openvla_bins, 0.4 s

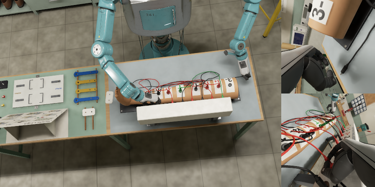R 70 74 1679, 15 61 78, 99 -13 -9, 0, tips 19 37 105, 19 58 108, 7 45 63. L 650 -124 1804, 56 24 79, -6 -94 33, 8, tips 17 -30 106, 18 -64 108, 6 -43 74. Base. Camera 1808, -13 -31 -94

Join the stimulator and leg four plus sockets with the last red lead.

128 134 126 128 128 128 0 128 127 129 128 128 128 128 128 127 128 128 128 128 128 128 22 128 128 128 128 128 128 128 128 128 128 128 128
